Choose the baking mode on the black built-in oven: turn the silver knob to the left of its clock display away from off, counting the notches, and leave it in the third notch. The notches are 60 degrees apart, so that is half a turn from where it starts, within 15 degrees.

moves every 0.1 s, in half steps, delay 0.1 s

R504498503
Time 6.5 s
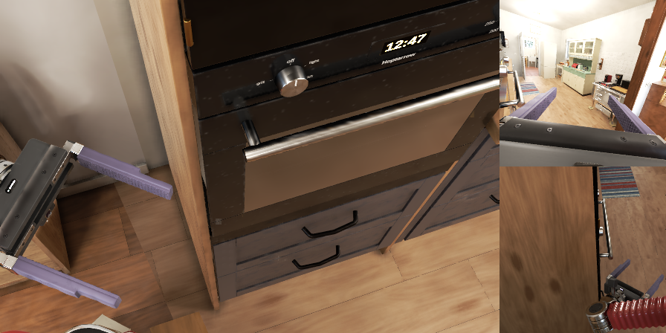C563 R471651303594507465465500406128

R515498508502494500500
R534500517504486503500
R556502530505478507500
R575504543505472509500
R586506552507466509500
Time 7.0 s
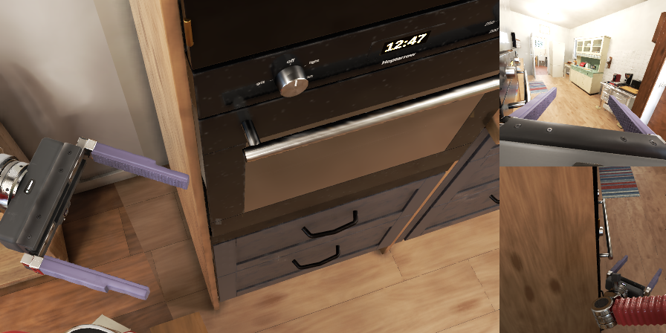C563 R484651310598512482481503402128

R589506559507464509500
R587506558507464509500
R583506558505464509500
R577504553505464509500
R574502551505464509500
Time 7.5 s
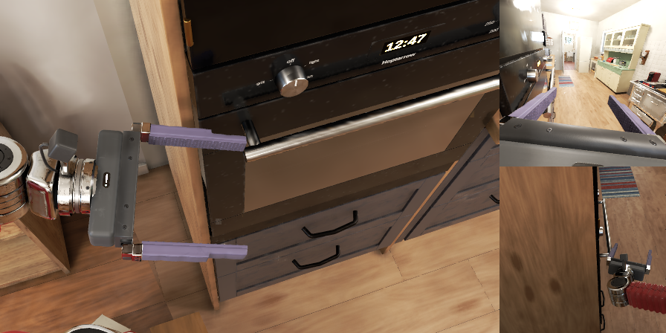C563 R505653324597520512511508401128

R568502546507466507500
R565500543505466507500
R559498538505466507500
R556496536505468505500
R548496531505468505500
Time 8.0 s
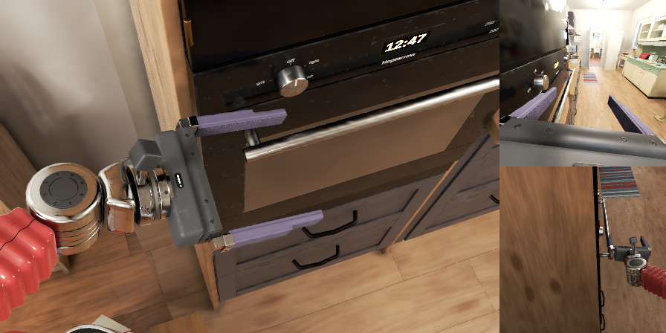C563 R521653334588524540538513408128

R545498528505466505460
R539496522505466505460
R534496519505466505460
R526494518505466505500
R520496515505464505460
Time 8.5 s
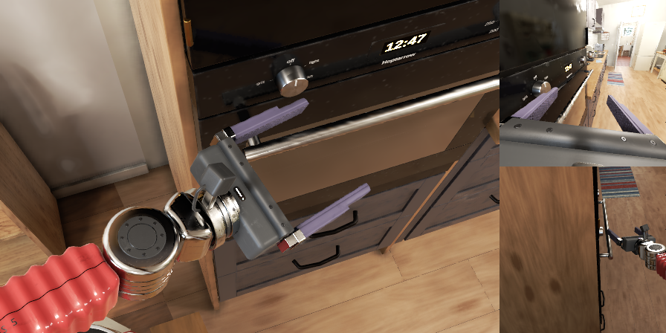C563 R529652338573525564561519423113

R511498512505462505460
R505496511507460505462
R498496512507460505500
R494492511509458505500
R486492510511454506500
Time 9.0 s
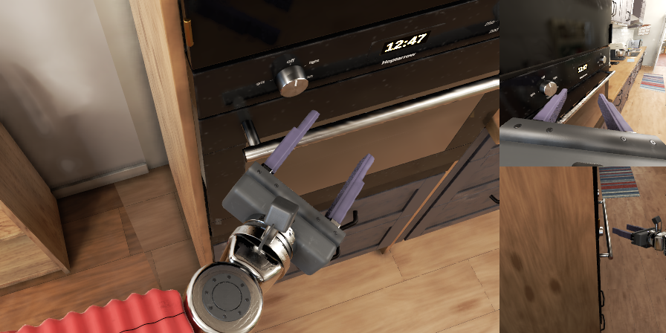C563 R529651340545523586583526450068

R483492510511450508500
R476490511513448506500
R472490514515444506500
R473490517517444506500
R477492519519448507500
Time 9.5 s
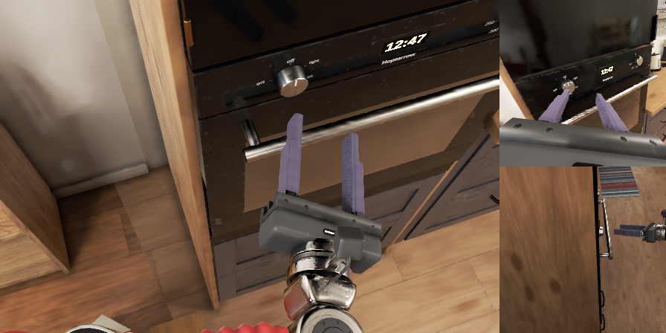C563 R523649343499513599594534496066

R479496519517454506500
R483498520516462504500
R490500517512470504500
R494500513508480503500
R497500510506488501500
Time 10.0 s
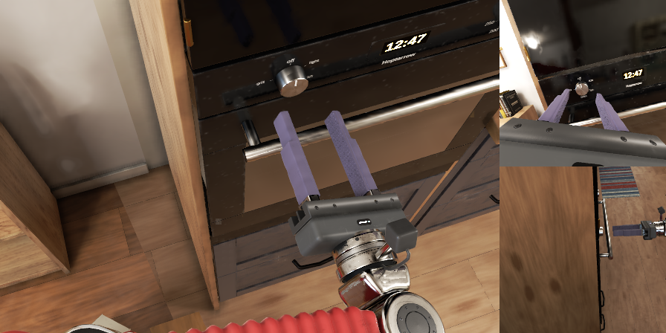C563 R518649346468501595588537529066

hold
hold
hold
hold
hold
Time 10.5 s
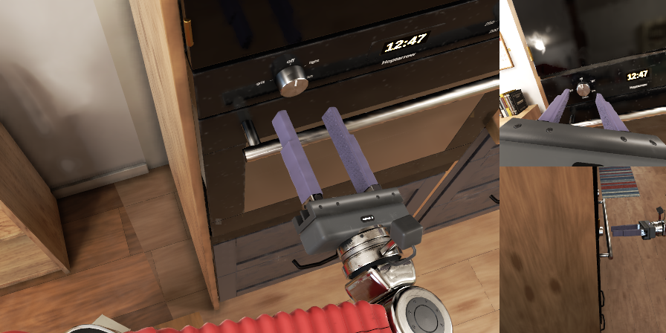C563 R518649347466500594588536532066

R503498505
hold
R503498505
hold
hold
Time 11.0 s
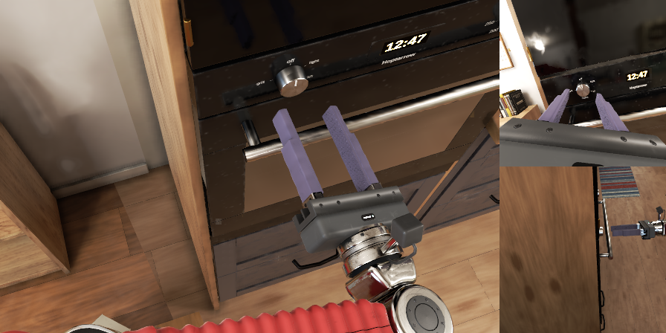C563 R518649347466500594588536531066

R498500516500500502488
R494500531
R490500545
R488500547
R488500543
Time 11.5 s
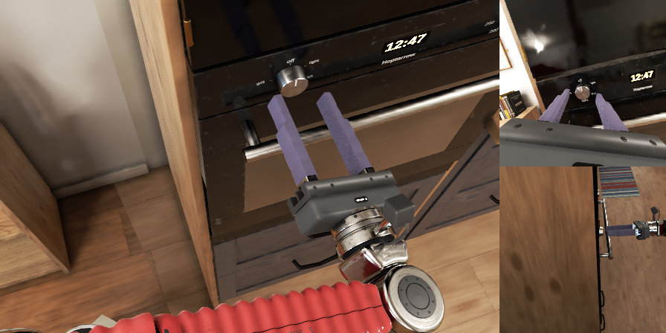C563 R516649355466500594587537532056

R491498533
R495498524
R498498514
R501500508
hold
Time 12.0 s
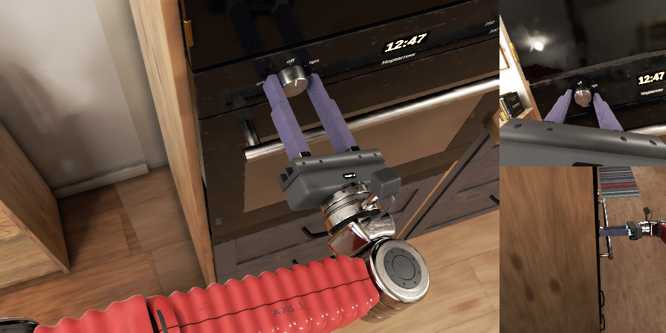C563 R514649360466500594588537532054

hold
R502500500500500500460
R502500502500500500460
R502498502500500500460
hold
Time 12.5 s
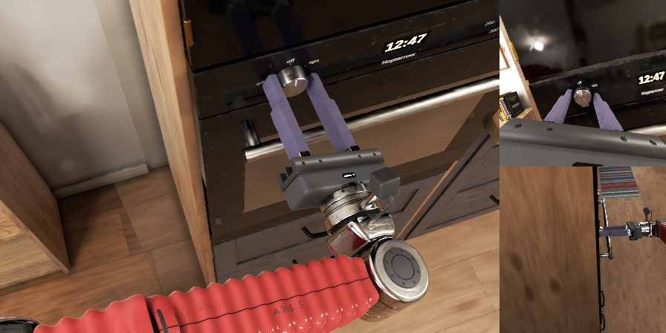C563 R514649360466500594588537532049

R504498503498500500460
R504500503500500500460
R504500503500500500500
hold
hold
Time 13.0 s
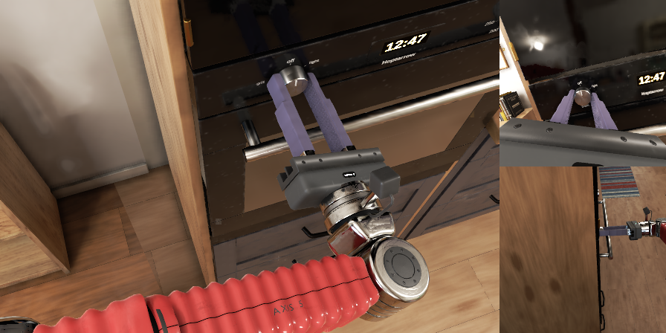C563 R514649360466500594588537531041

hold
hold
R504500503493500521500
R504500503484500544500
R504500503476500569500
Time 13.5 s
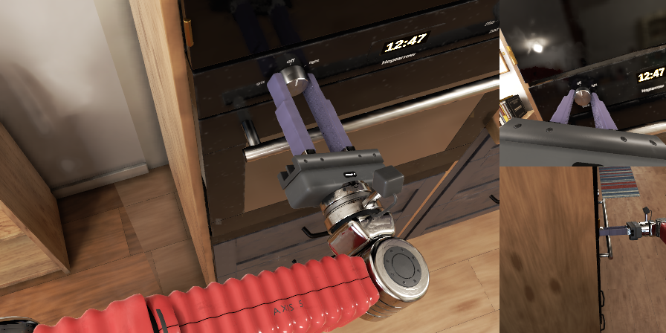C563 R514649360466500594578555528041

R504500503470500587500
R504500503467500594500
R504500503467500596500
R504500503467500596500
R504500503465500596500
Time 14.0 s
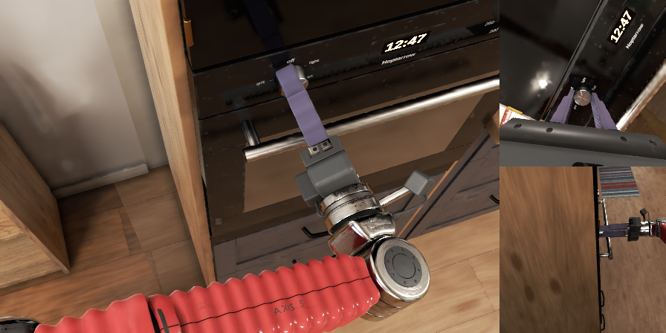C563 R514649360466499594509600504041

R504500503465500596500
R504500503465500596500
R504502503465500596500
R504502503465500594500
R504502503463500594500
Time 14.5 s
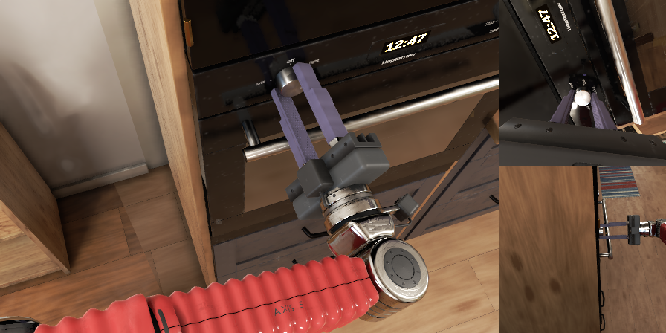C563 R514649360466498594437575479041

R504502503463500596500
R504502503465498596500
R504502503465498596500
R502502502467498594500
R502502502471498579500
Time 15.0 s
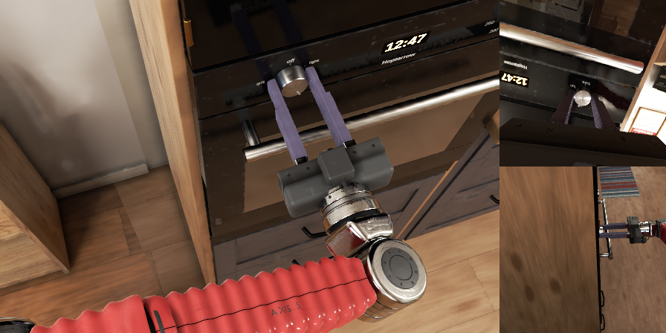C563 R514648360467499595406494467041

R502502502477498561500
R502502502487498537500
hold
hold
R502502502500498500511
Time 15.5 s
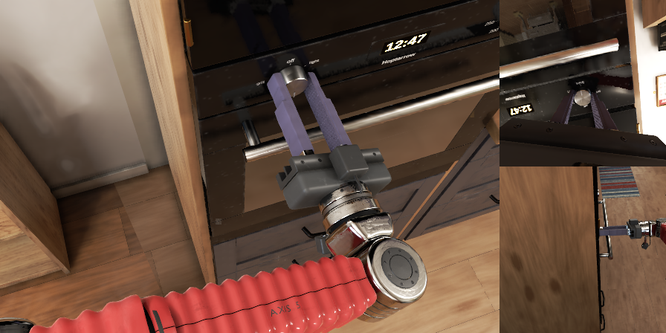C563 R514648360467500595412464470041

hold
hold
hold
hold
hold
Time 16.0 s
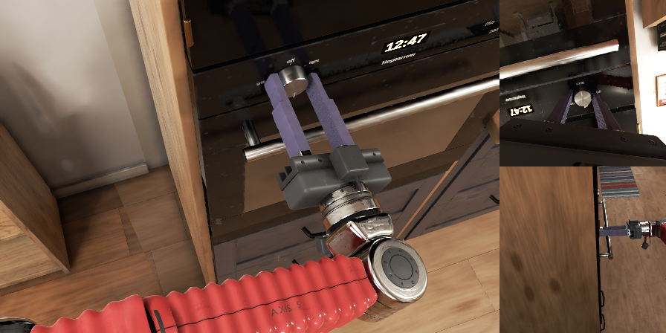C563 R514649360467500594412463469052

R502500500500498500523
R508500487
R514498472500500500540
R521498448500500500540
R526498429500500500540
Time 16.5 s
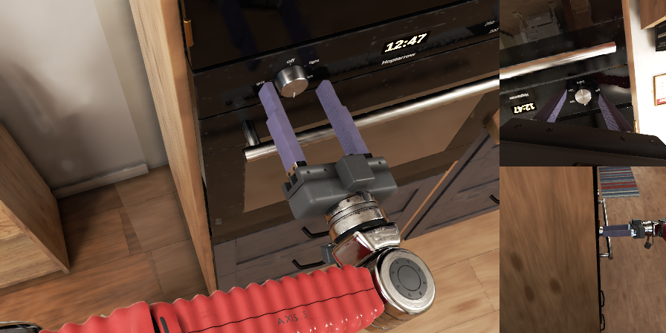C563 R516649354466500594412464468088

R529500421500500500540
R528500429
R522500446
R515500466
R508498483
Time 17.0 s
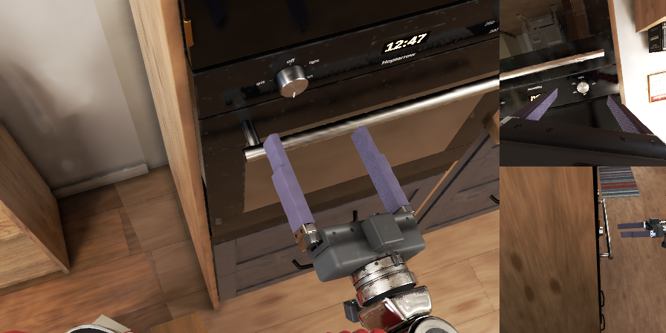C563 R522649338466500594412464469128

hold
hold
hold
hold
hold
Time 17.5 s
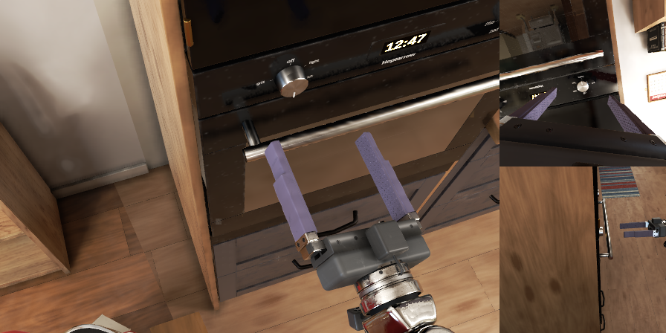C563 R522649337466500594412464468128

hold
hold
hold
hold
hold
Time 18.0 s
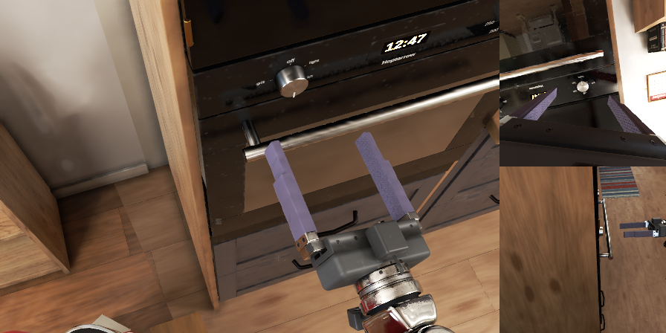C563 R522649337466500594412464468128

hold
hold
hold
hold
hold
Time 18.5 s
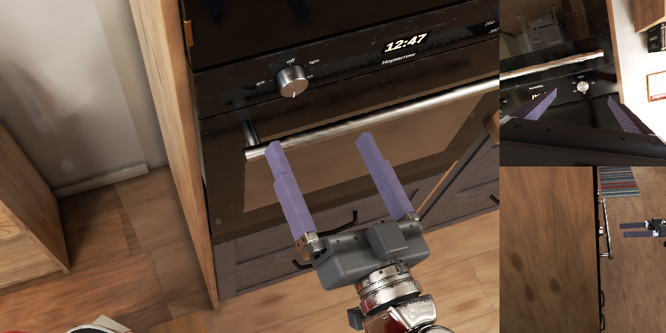C563 R522649337466500594412464468128

done
